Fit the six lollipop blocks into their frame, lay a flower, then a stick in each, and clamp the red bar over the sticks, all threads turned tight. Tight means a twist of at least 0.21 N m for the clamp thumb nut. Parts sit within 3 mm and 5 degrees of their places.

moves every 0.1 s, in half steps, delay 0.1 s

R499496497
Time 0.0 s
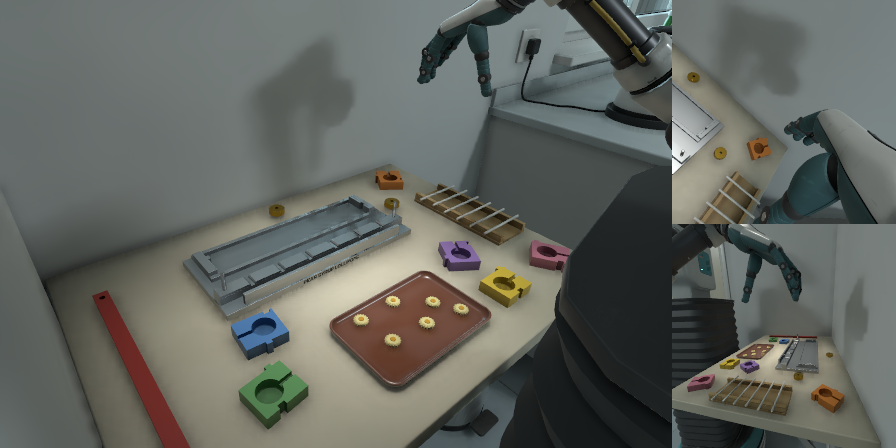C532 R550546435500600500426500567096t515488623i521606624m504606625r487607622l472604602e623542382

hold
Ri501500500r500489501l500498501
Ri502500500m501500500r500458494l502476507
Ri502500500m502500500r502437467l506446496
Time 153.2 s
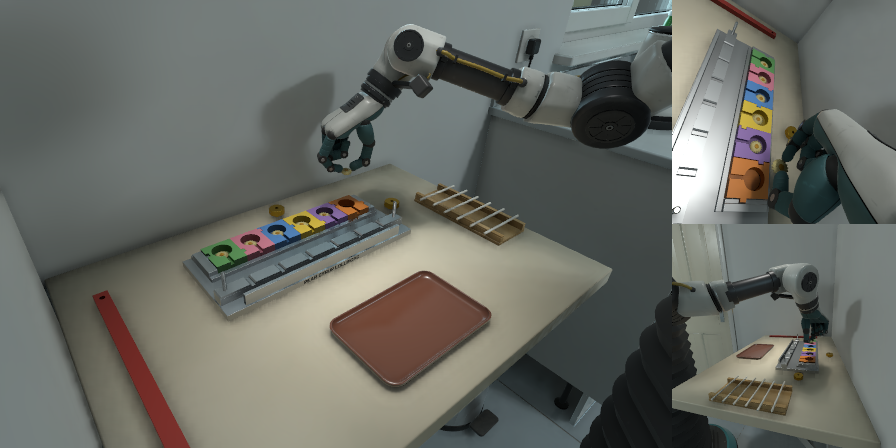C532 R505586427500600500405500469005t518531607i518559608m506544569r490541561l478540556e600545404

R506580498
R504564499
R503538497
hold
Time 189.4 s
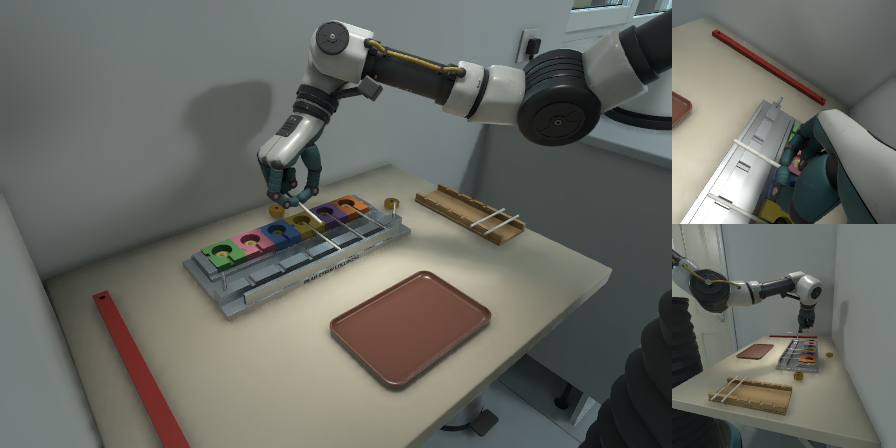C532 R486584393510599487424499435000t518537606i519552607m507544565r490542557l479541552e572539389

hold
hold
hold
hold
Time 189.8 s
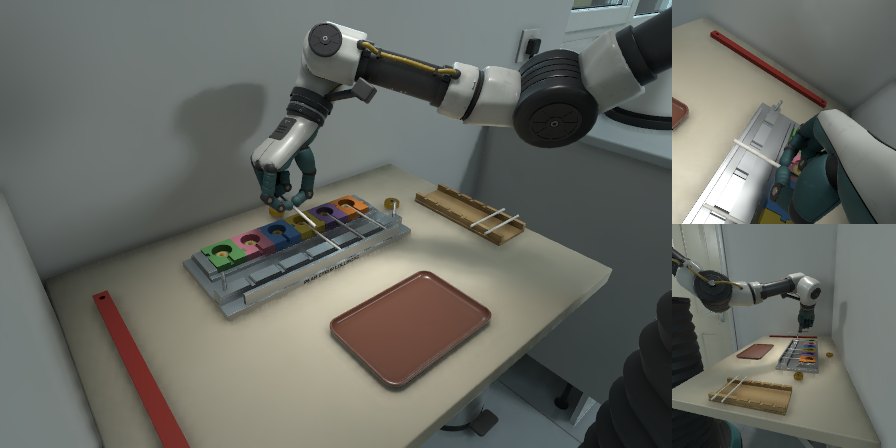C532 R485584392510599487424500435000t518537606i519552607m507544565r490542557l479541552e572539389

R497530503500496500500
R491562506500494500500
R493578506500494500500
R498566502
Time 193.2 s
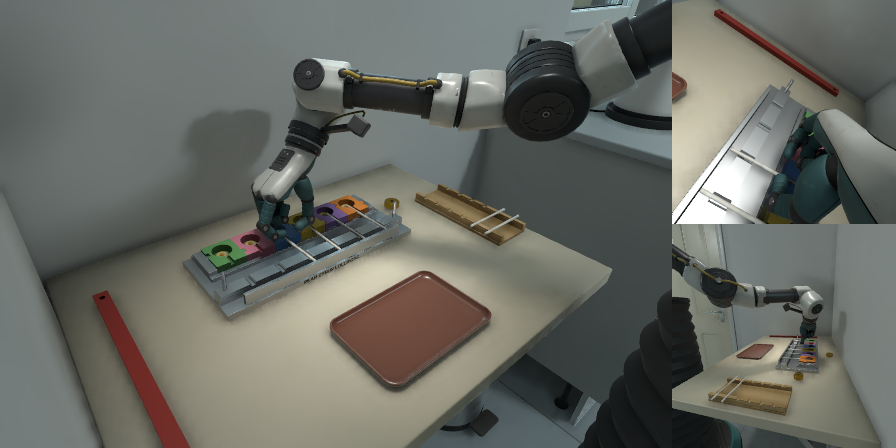C532 R484597393511599488425500433008t517530607i518563607m507544574r490541563l478540557e566536386

Rr500500502l500500502
R503490497r500500502
R505468497500502500500
R510446500502506500500r500499501l501500501
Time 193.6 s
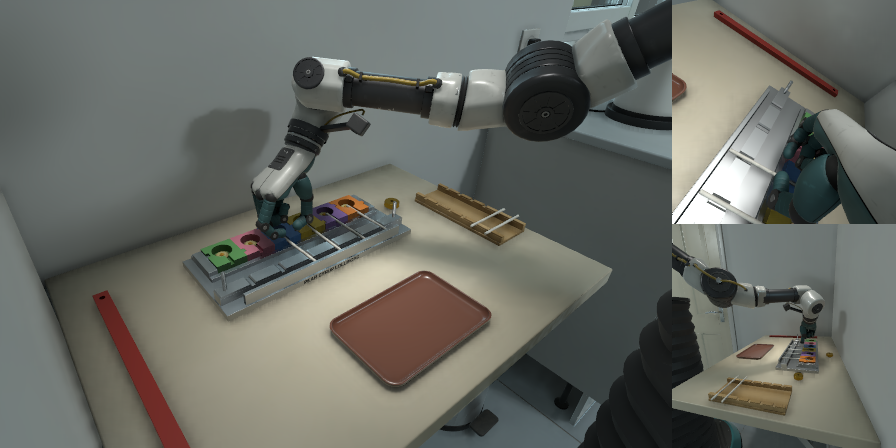C532 R484595393511599487425500434007t517531606i518563607m507544574r490541565l478540558e567536387

R525444503504516499500r500499501
R542452505506526499500
R557466506506536499500l500499501
R571474507507548496500
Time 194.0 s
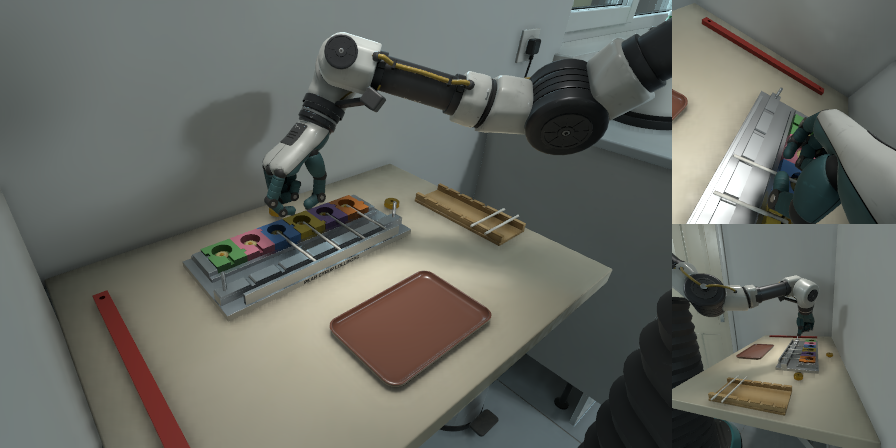C532 R491586395509599490415502447007t517531606i518563607m507544574r490540566l479539559e582544393

R581486507509556494500
R592492509509564492500
R598496510509570492500
R602496509508572490500
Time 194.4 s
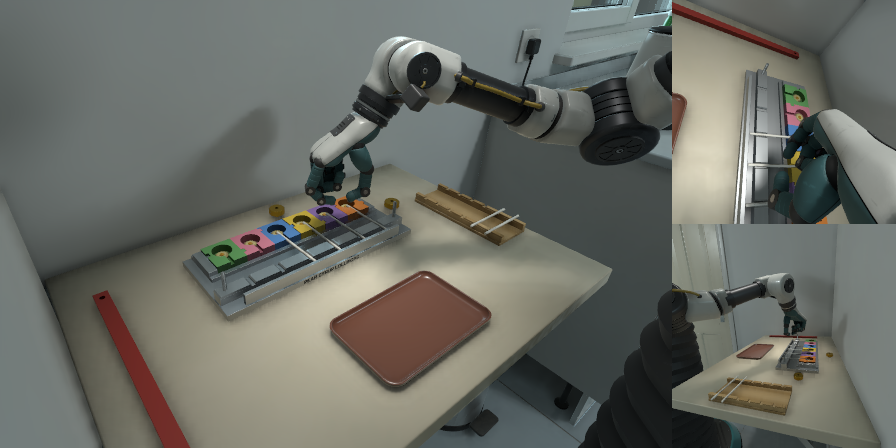C532 R509584397510599492401509489007t517531606i518563607m507544574r490540566l478539560e606550400

R604496511508572488500
R603498513507574486500
R599500514505572487500
R582500511503562487500
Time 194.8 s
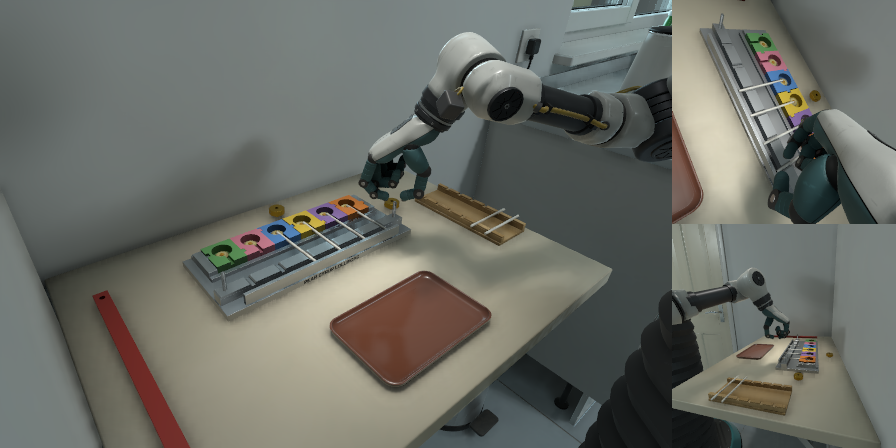C532 R530584400513599491410515540007t517531606i518563607m507544574r490540566l478539560e625549404

R563498509502546489500
R534498505500526492500
R513498501
R500500498500502498500
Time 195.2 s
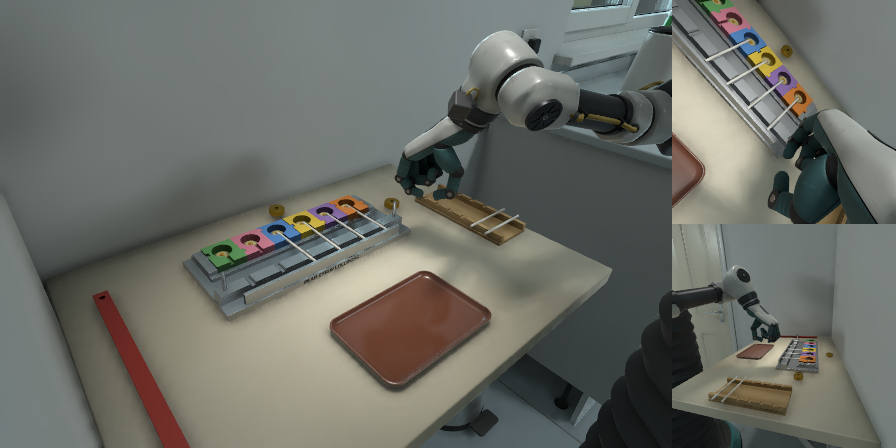C532 R539584401515598488421519558007t517531606i518563607m507544574r490540566l478539560e630548405

hold
hold
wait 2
R498498498
R496500499
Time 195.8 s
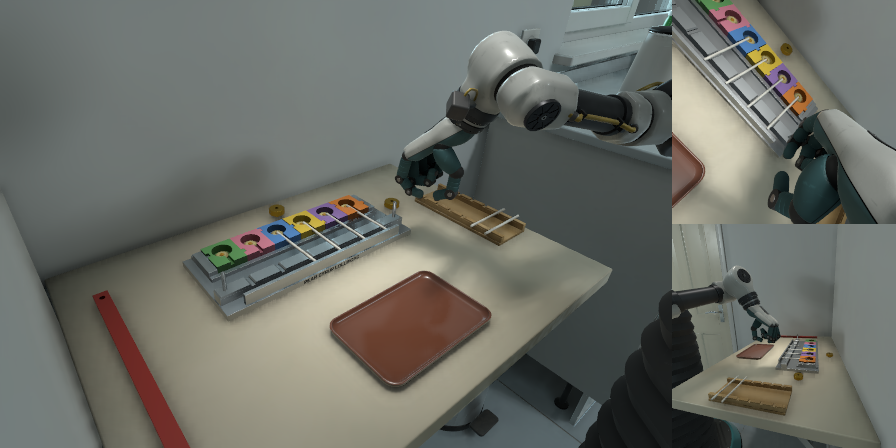C532 R539584401516598488421520559007t517531606i518563607m507544574r490540566l478539560e630548405

hold
hold
hold
B499500495
B496499482
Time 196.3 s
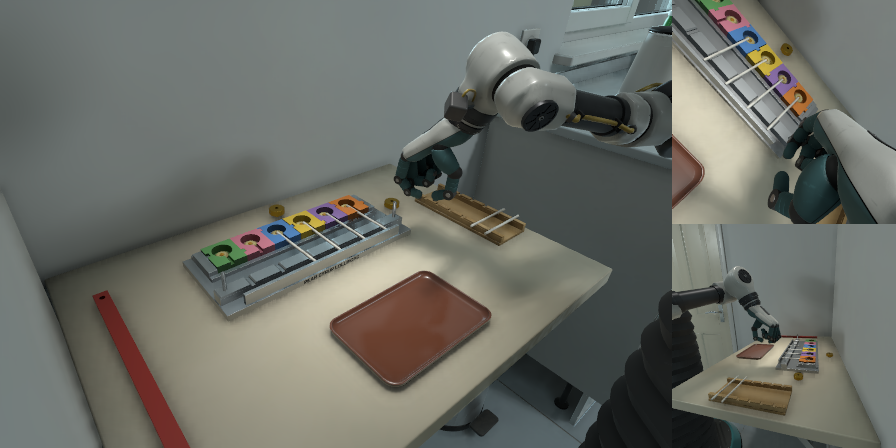C532 R539584401516598488421520559007t517531606i518563607m507544574r490540566l478539560e630548404

B493499464
B489498449
B487498440
B487498438
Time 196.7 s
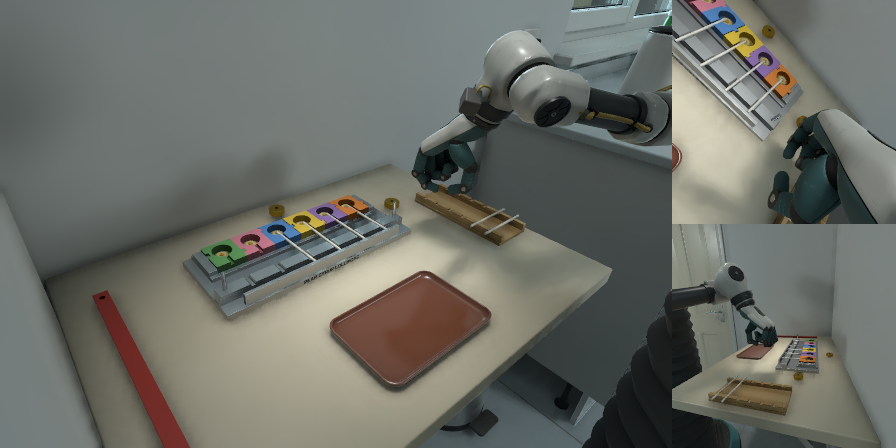C532 R552584411514598486428520567007t517531606i518563607m507544574r490540566l478539560e646548404

B489499444
B491499459
B495499479
hold
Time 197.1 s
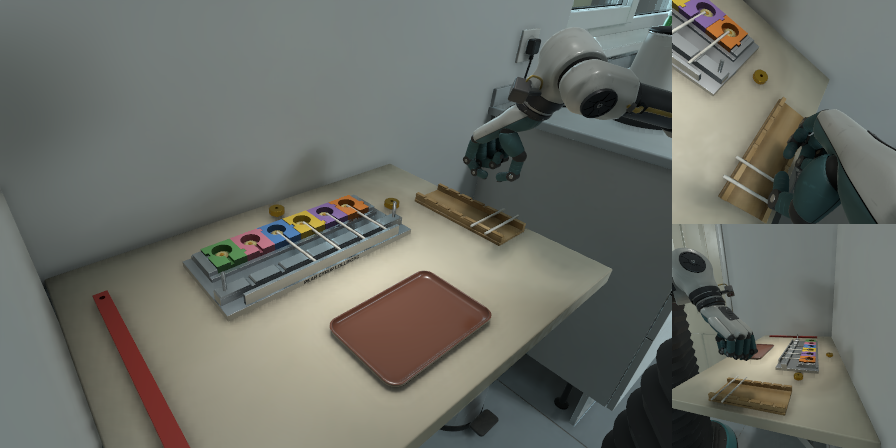C532 R573584421512598485438519576007t517531606i518563607m507544574r490540566l478539560e661548401

hold
hold
hold
hold
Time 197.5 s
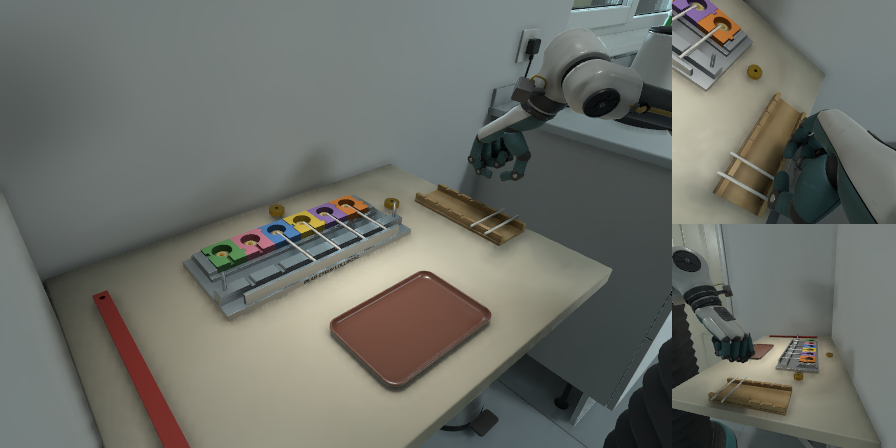C532 R573584421512598484439520577007t517531606i518563607m507544574r490540566l478539560e661548401

R504532498
R504566498
R504582498
R499572498
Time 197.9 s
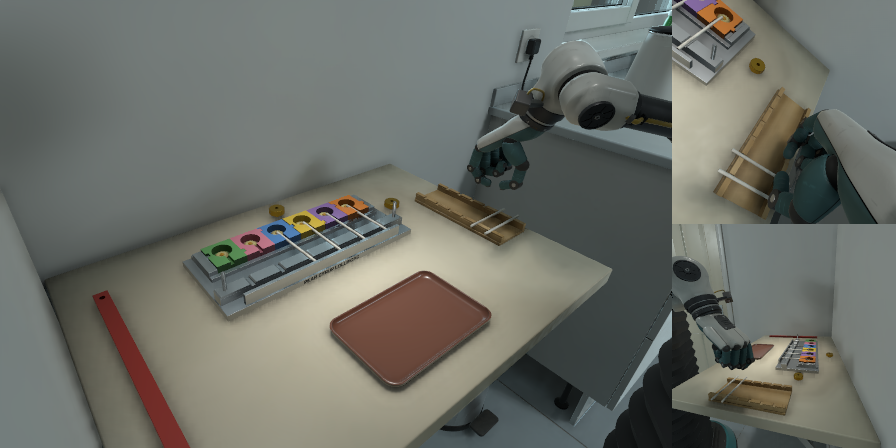C532 R574593421512598484439520577007t517531606i518563607m507544574r490540566l478539560e662553394

R499546498
hold
hold
hold
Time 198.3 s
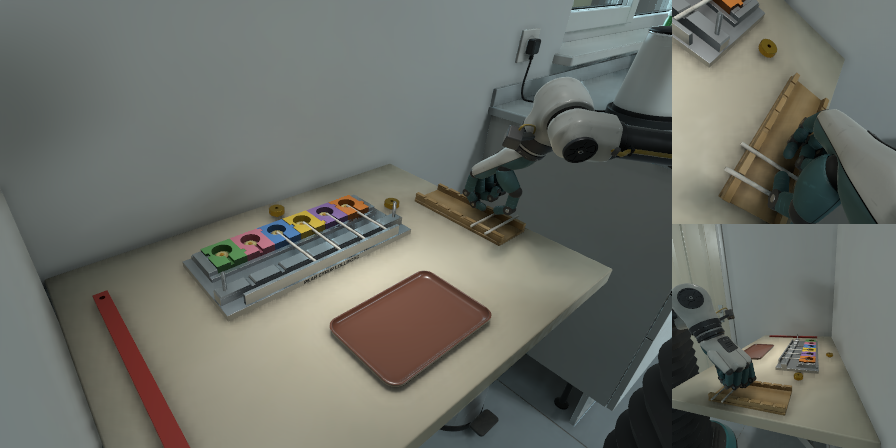C532 R574601421512598484439520577007t517531606i518563607m507544574r490540566l478539560e661555390

hold
hold
hold
R497496499
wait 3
R497514499t500505500i500496500
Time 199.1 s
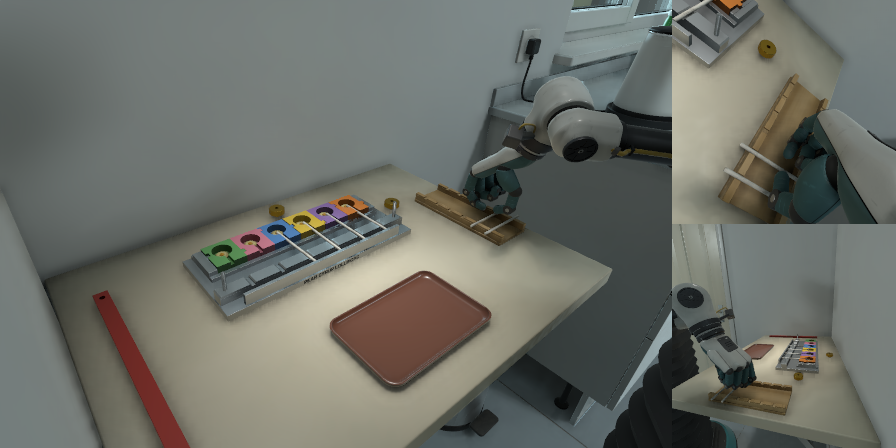C532 R574601421512598485439520577007t517531606i518563607m507544574r490540566l478539560e661555390

R497526499
R498520496i500496500
R498506496i500496500
Rt500501500i500496500
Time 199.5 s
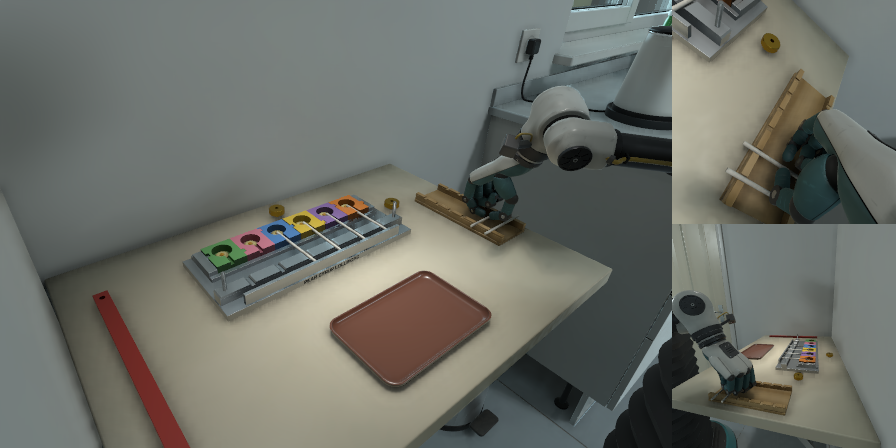C532 R573605421512598484439520577000t517536606i518559607m507544574r490540566l478539560e660556388

Rt500496500i500496500
Ri500496500
Ri500496500
Rt500502499i500499499l501500499
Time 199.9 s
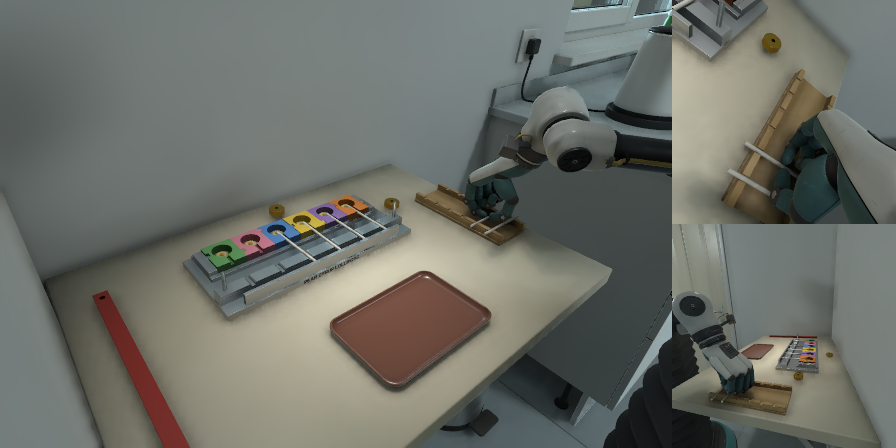C532 R573605421512598485439520577001t517533606i519554608m507544574r490540566l478539560e660556388

Rt500504500i500498500l501500500
Rt500504500
Rt500504500
R500494500t500499500
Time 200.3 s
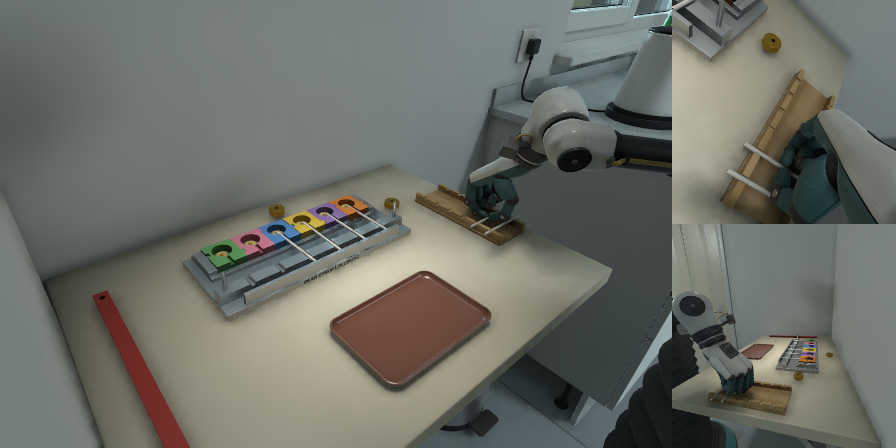C532 R573605421512598485439520577000t517536606i519552608m507544574r490540566l479539560e660556388

R500486500t501501499i501498498r500500499l500500499
R499464498t501503498i501496497m500500497r500500497l500500497
R496444496500498500500i501496498
R485430496500490500500m500500497r500500497l501500497
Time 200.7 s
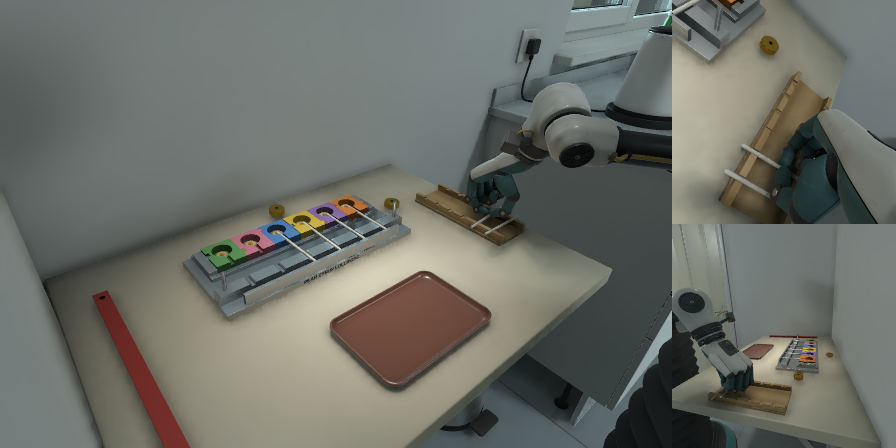C532 R573600421512598485439519577000t518536606i520551607m507544572r490540564l479539558e661554391

R470428495501480502500m500500497r500500497l501501497
R449438492500464504500t500504498m500500497
R431452488500452509500m500500497r500500497l500500498
R418468488498442510500m500500497l500501498
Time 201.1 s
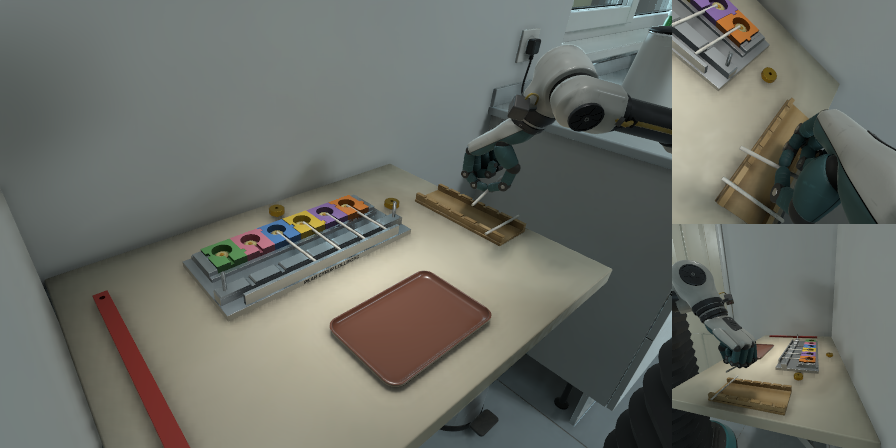C532 R566587421512598487425518564000t518536606i520551608m507544568r490540561l479540555e655552398

R411480487499436512500
R403488486497432513500m500501498r500501499
R401494485495428512500
R397496487493426513500
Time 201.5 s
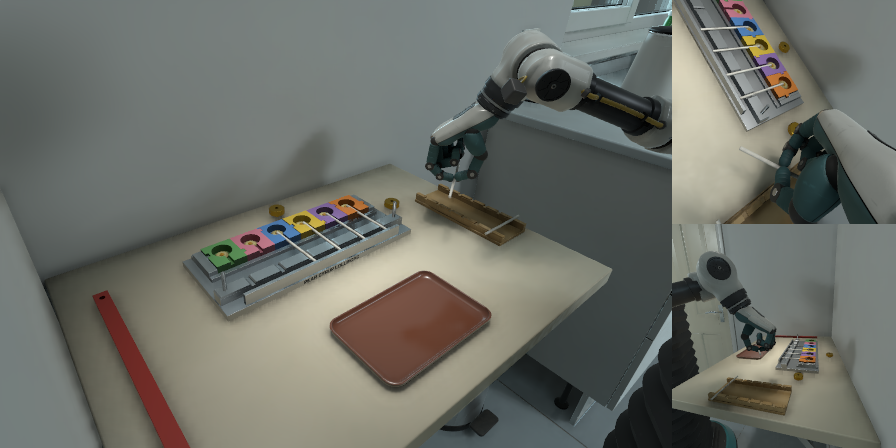C532 R547584418510599491404512523000t518536606i520551608m507544565r491540559l479540553e638553398

R397498487492426511500r499501499l500501499
R402498487492430511500
R408496486491432509500
R420496489490442507500
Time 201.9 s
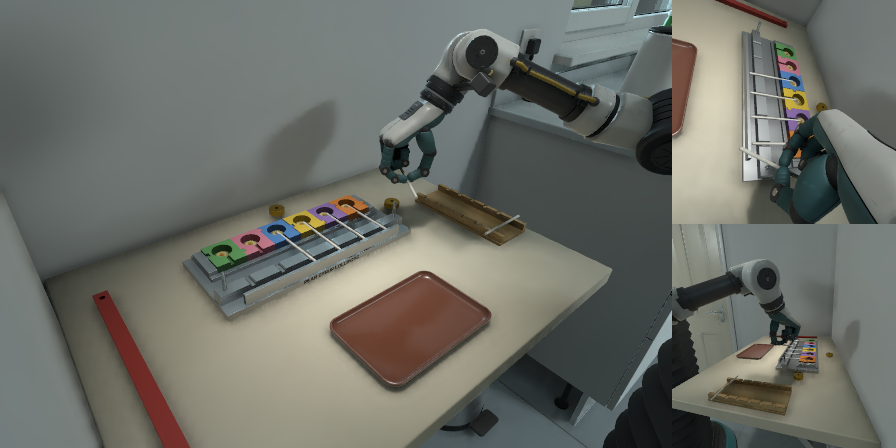C532 R526584416508599489404505472000t518536606i520551608m507545565r490541558l479541552e612548396

R435496490492452506500
R462496492497470504500
R487496496501486502500
hold
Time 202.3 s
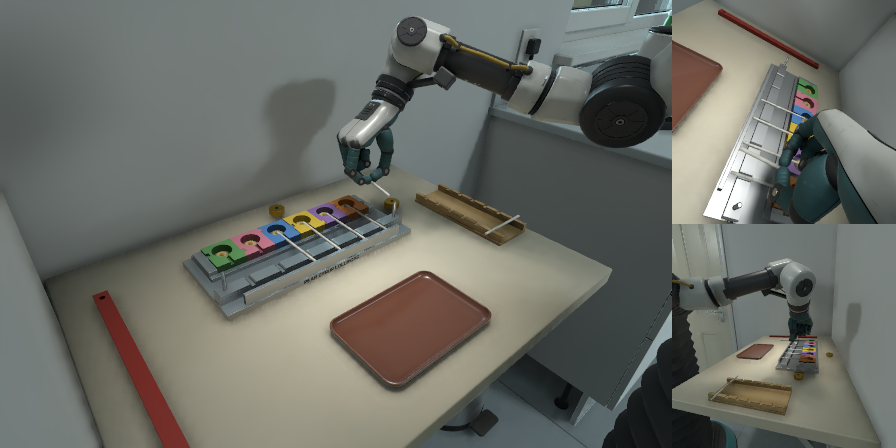C532 R515584414509599487416500445000t518536606i520551608m507545565r490541558l479541552e597540395

hold
hold
hold
hold
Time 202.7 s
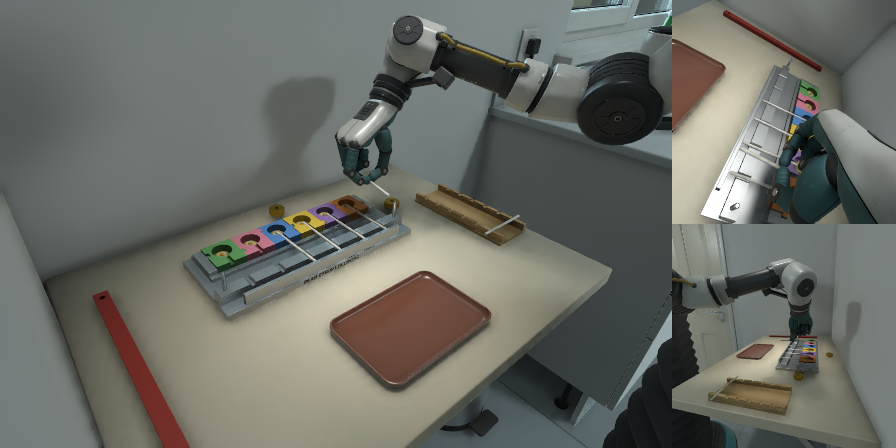C532 R515584414509599487417500445000t518536606i520551608m507545565r490541558l479541552e597540395

R503496496
hold
hold
hold
B502501501
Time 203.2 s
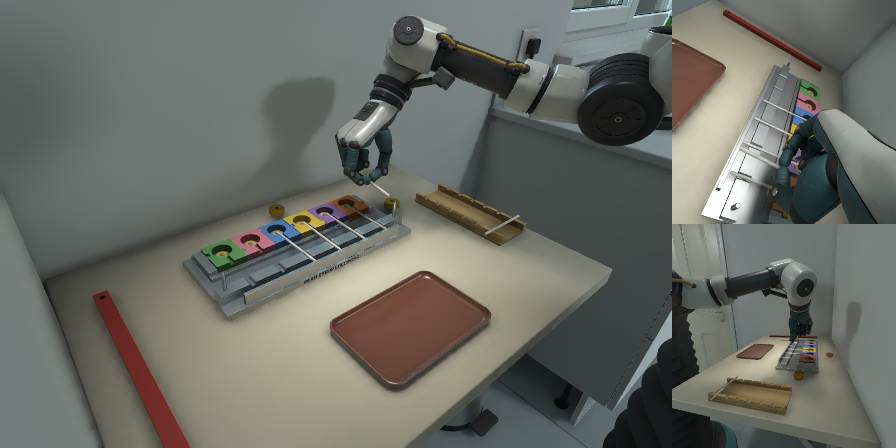C532 R515584414509599487417500445000t518536606i520551608m507545565r490541558l479541552e597540395

B508506505
B518514513
R495498494500500500500 B528523520
B536529526
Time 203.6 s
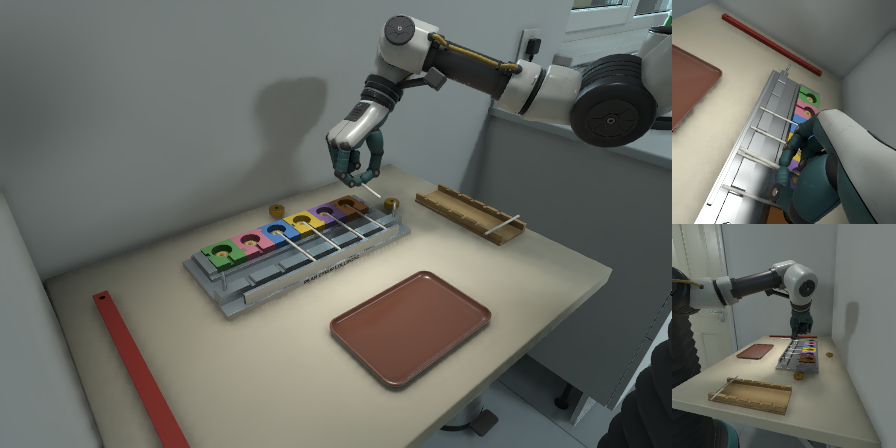C532 R506584407508599487418499442000t518536606i520551608m507545565r490541558l479541552e587540390

B539532528
B537531527
B532526523
B523519517
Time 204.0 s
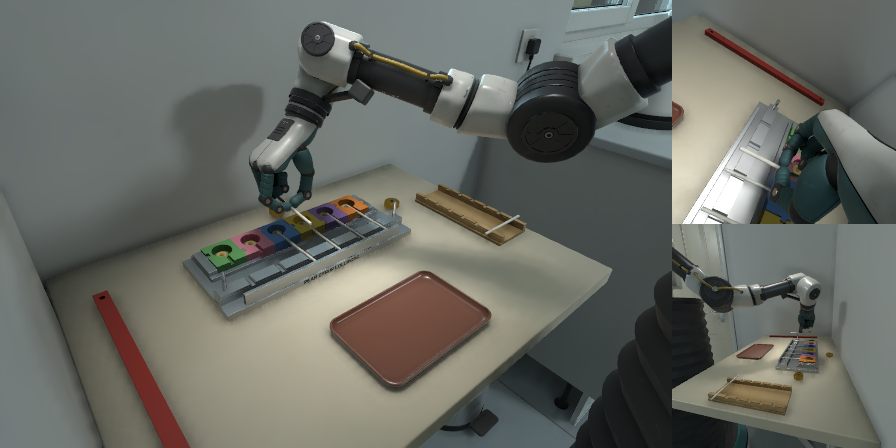C532 R478585387511599488423500436000t518536606i520551608m507545565r490541558l479541552e563540377

B512509508
hold
hold
hold
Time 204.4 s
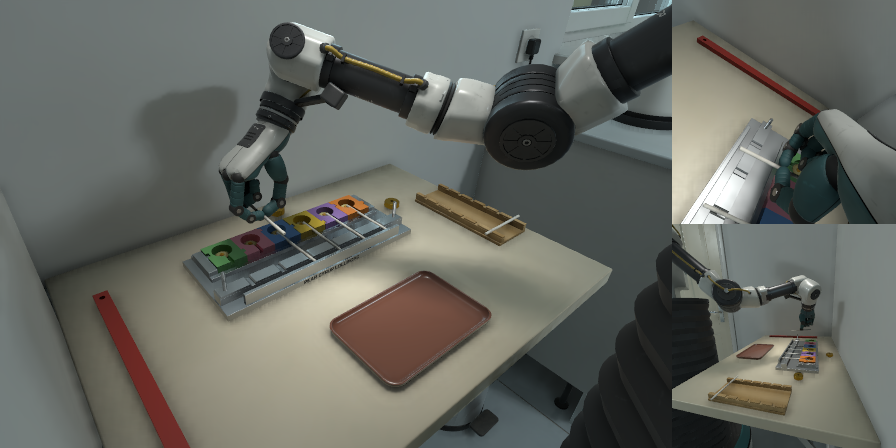C532 R476584384510599488424500435000t518536606i520551608m507545565r490541558l479541552e560541376

hold
hold
hold
hold
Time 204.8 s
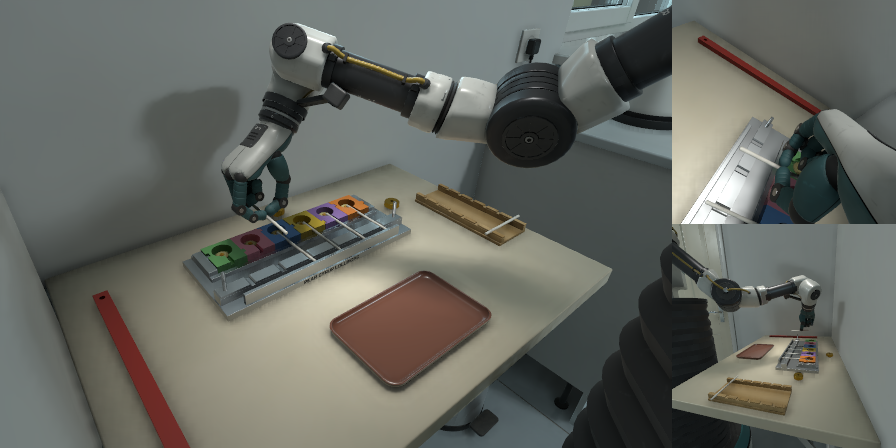C532 R475584384510599488424500435000t518536606i520551608m507545565r490541558l479541552e559540375

hold
hold
hold
R501522496
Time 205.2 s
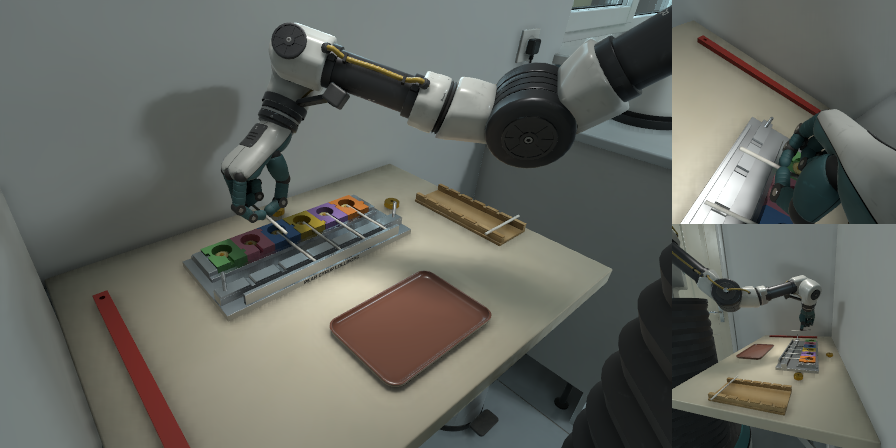C532 R475584384510599488424500435000t518536606i520551608m507545565r490541558l479541552e559540375

R502548495500502500500
R504566494
R503566497
R503554497500502500500
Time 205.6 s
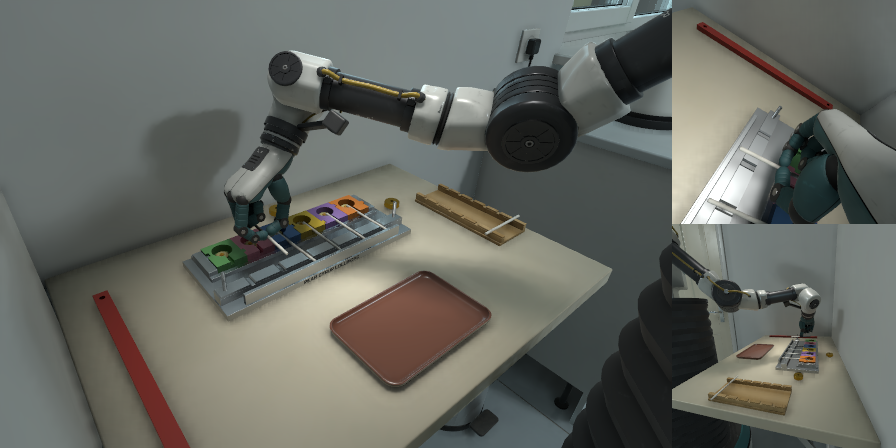C532 R475597384510599487423500436000t518536606i520551608m507545565r490541558l479541552e558541373

R503536497
R503516497
R501504497
hold
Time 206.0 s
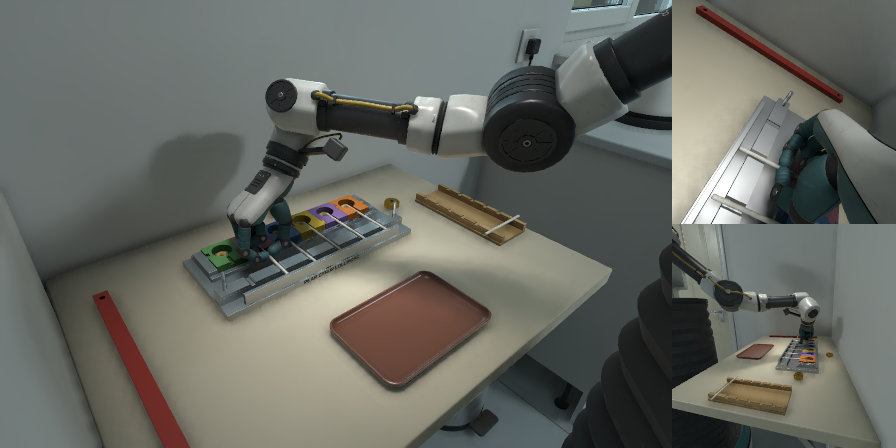C532 R475602384510599487423500436000t518536606i520551608m507545565r490541558l479541552e557540372

hold
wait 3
R503494497
hold
R504496499
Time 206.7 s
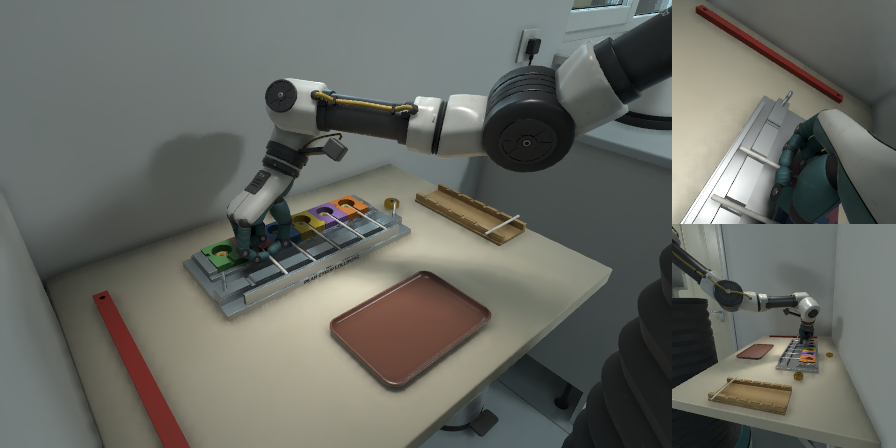C532 R475602383510599487423500436000t518536606i520551608m507545565r490541558l479541552e557540372

hold
hold
Rt500502499i500498499
R501498497t501500500i500499500
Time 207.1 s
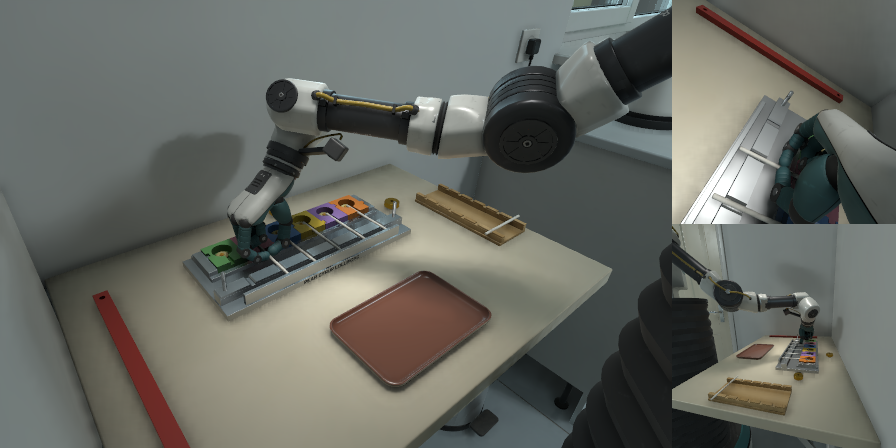C532 R476602384510599487423500436000t518536606i520551608m507545565r490541558l479541552e557540372

Rt500498500i500502500
R501496497t500495501i500505500
R501490497t499492500i499512500m500499502r500500502l500499502
R503484497t500497500m500499505r500498503l500498504
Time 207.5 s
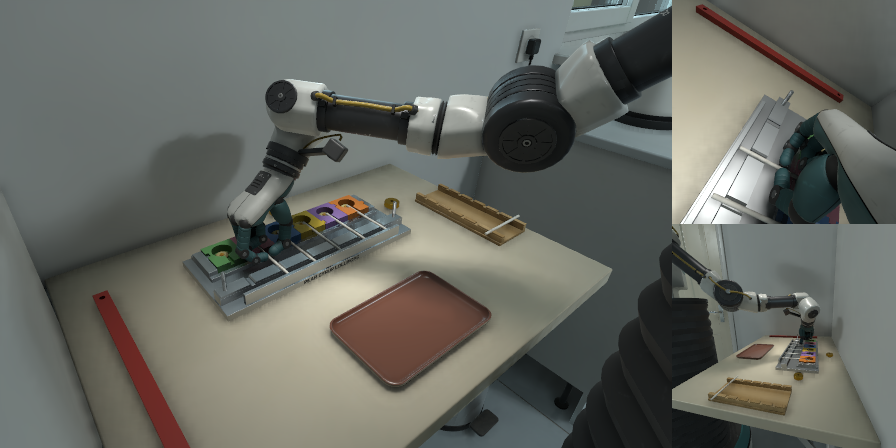C532 R475602384510599487423500436004t518532606i519557608m507545565r490541558l478541553e557540372

R504472499i499506500m500500506r500499506l500499503
R504464499t500501500m499500506l500500503
R501470497i499500500r500501503l500500503
Rm500499503r500500502l500500502
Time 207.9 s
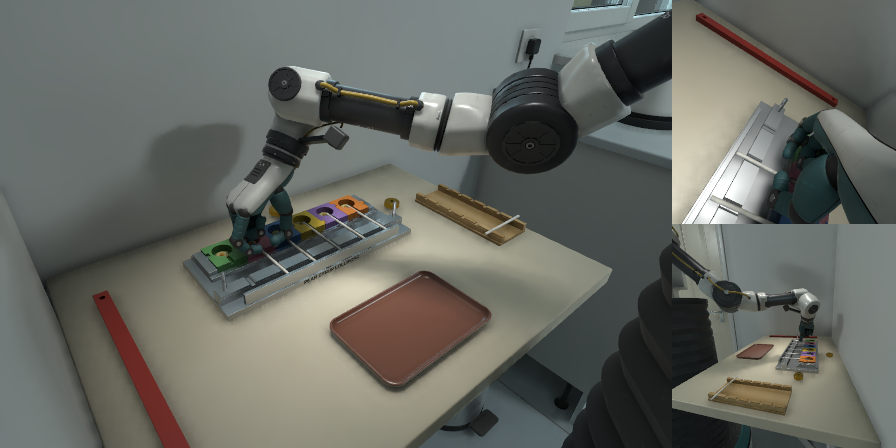C532 R476597384510599487423500436007t518531606i518563608m506544573r490540564l478540557e559541373

Rr500500502
R501496497m500500501l501500501
R504492499501502502500
R513474502503508501500
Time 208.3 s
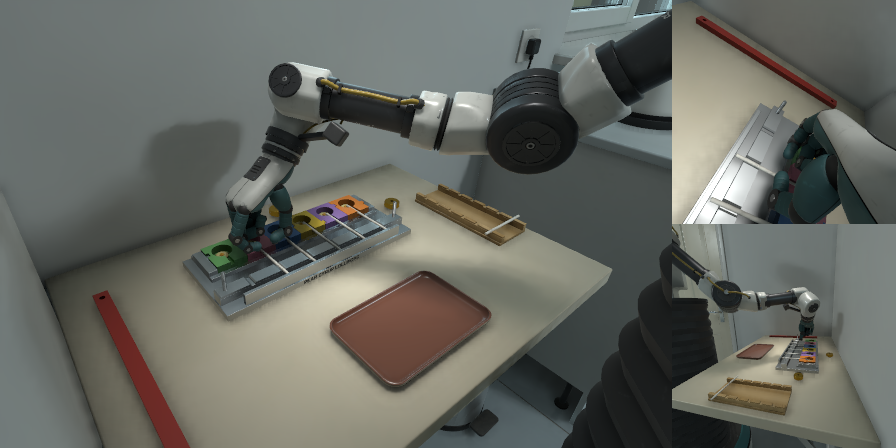C532 R476596383510599487423500437007t518531606i518563608m506543574r490540566l478540559e559541373

R527456505503518501500l500499501
R548458508503532503500
R565474511505542502500
R579484512505550502500
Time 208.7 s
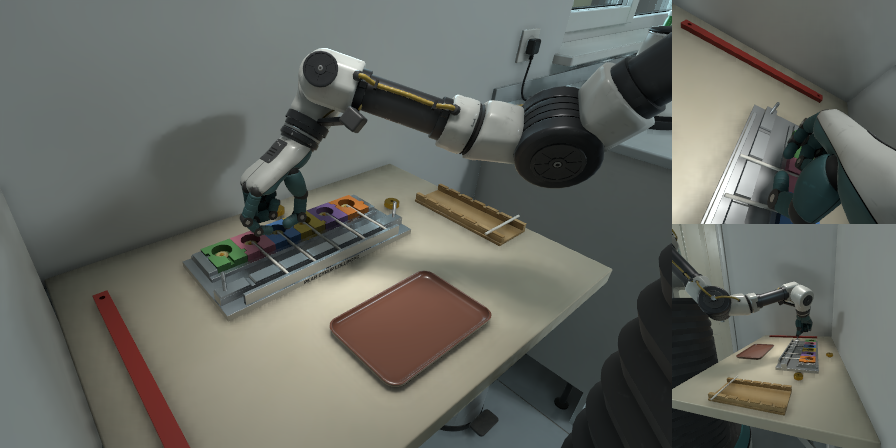C532 R484590386506599489411500454007t518531606i518563608m506543574r490540566l478539559e576550377

R590484514507560502500
R599484516509568501500
R601484515509570501500
R601484515509570501500
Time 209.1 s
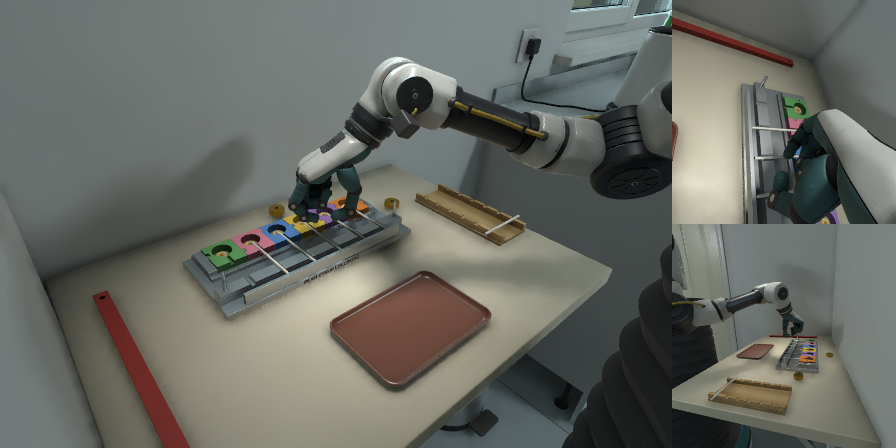C532 R503587389500600493400500498007t518531606i518563608m506543574r490540566l478539559e604554382

R597484516508568499500
R591486516508566497500
R575488514508554497500
R554492508508540497500
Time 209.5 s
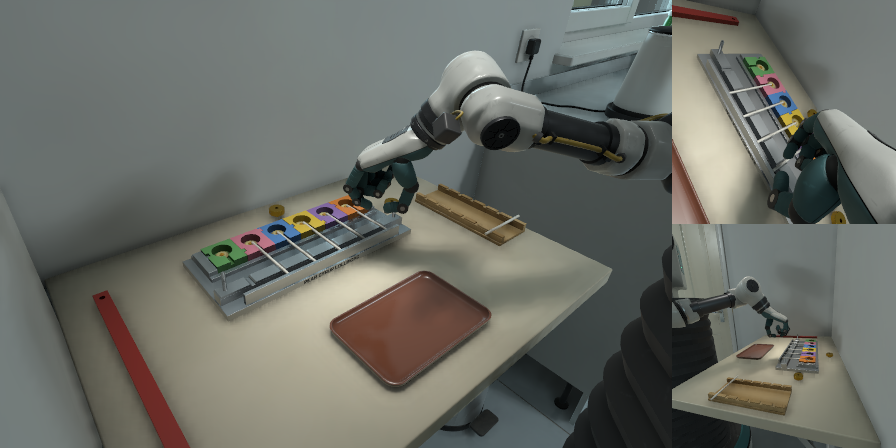C532 R521584392498600498409499541007t518531606i518563608m506543574r490540566l478539559e623553382

R525496506503520497500
hold
R498500501
hold
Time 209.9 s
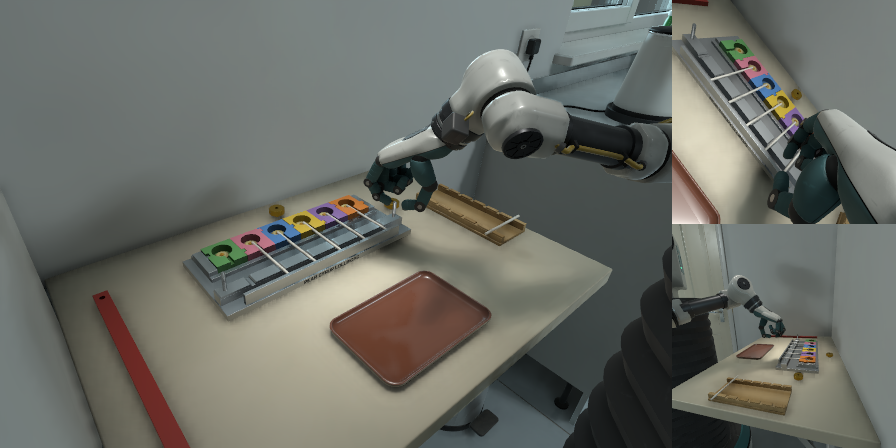C532 R525584393499600500413500549007t518531606i518563608m506543574r490540566l478539559e625553381

B500500498
B498500487
B495499471
B492499454
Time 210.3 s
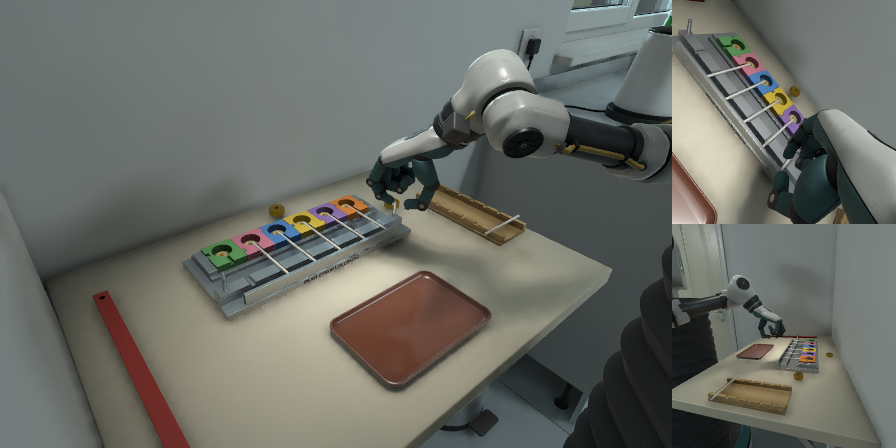C532 R529584396500600500414500552007t518531606i518563608m506543574r490540566l478539559e629553380

B491498441
B489498432
B488498429
B488499430
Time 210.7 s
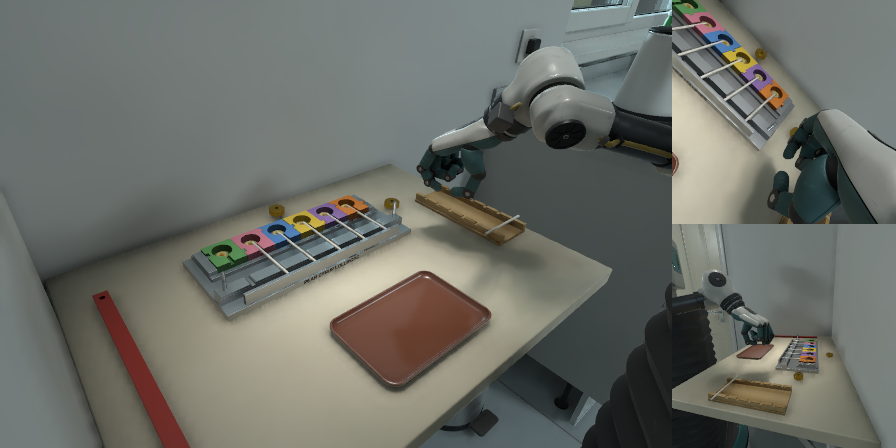C532 R554584409500600500425500567007t518531606i518563608m506543574r490540566l478539559e649553375

B490499435
B491499445
B494499459
B496499476
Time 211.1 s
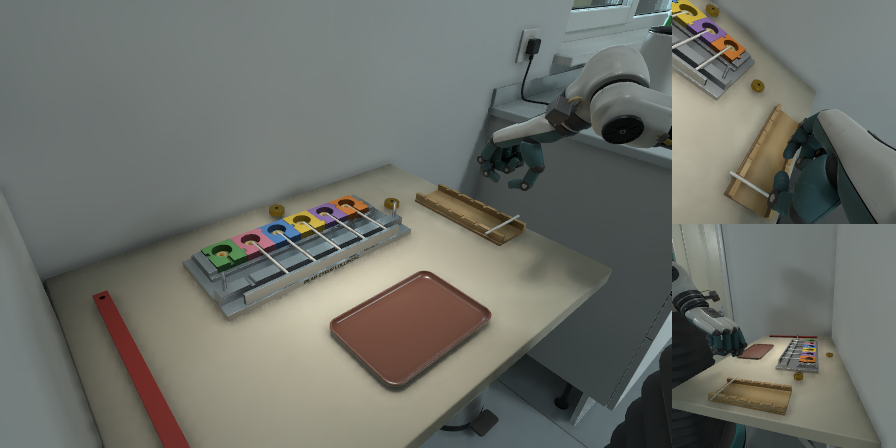C532 R577583415499600500437500578007t518531606i518563608m506543574r490540566l478539559e665553366

hold
hold
hold
hold
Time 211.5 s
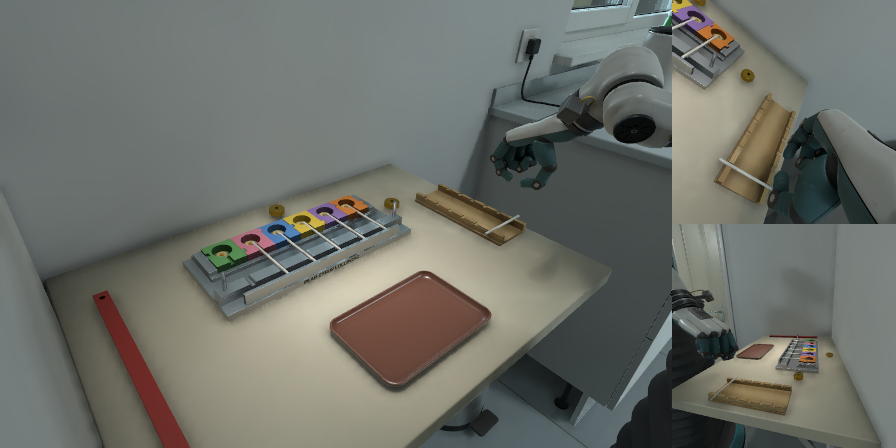C532 R579584416499600500438500579007t518531606i518563608m506543574r490540566l478539559e667553366

hold
hold
R494532497
R490568495
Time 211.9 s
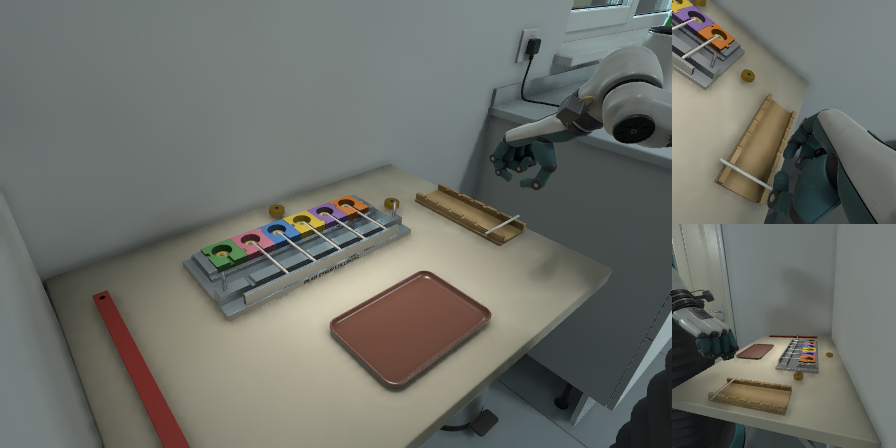C532 R579586416499600500438500579007t518531606i518563608m506543574r490540566l478539559e666554364

R490586493
R493574495501498499500
R499546499
R500518500
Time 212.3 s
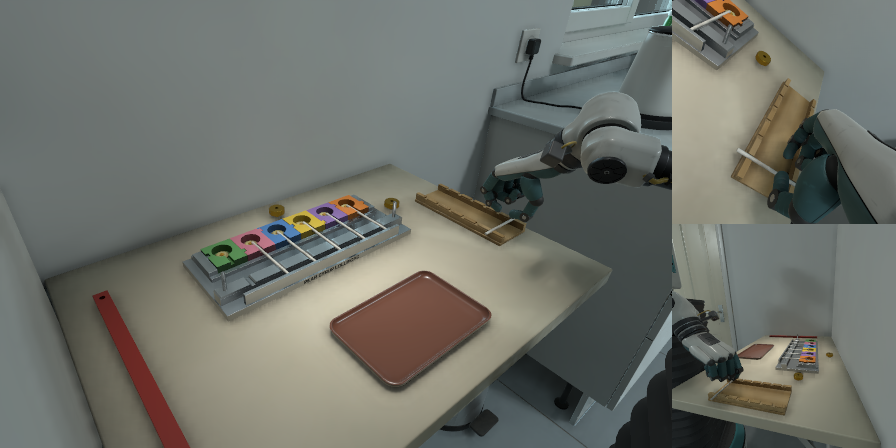C532 R578601415500600500438500578007t518531606i518563608m506543574r490540566l478539559e661559355

hold
hold
hold
hold
R496498498
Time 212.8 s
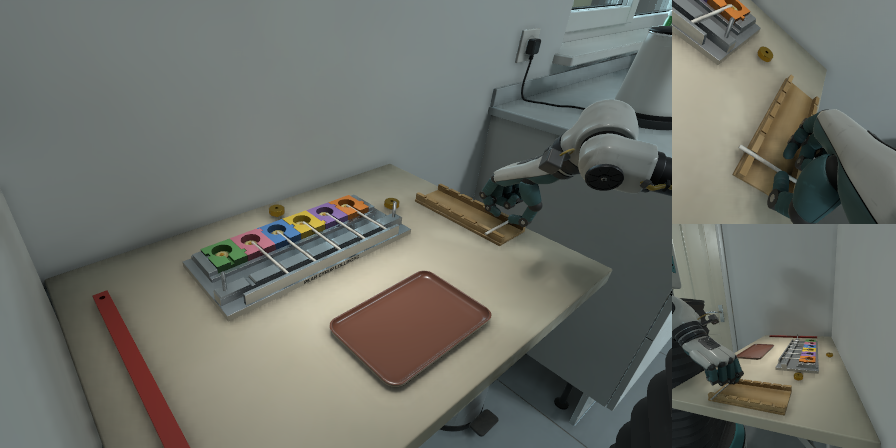C532 R578601416500600500438500578007t518531606i518563608m506543574r490540566l478539559e661559355

R494498500
hold
hold
hold
R499512499t500505500i501495500
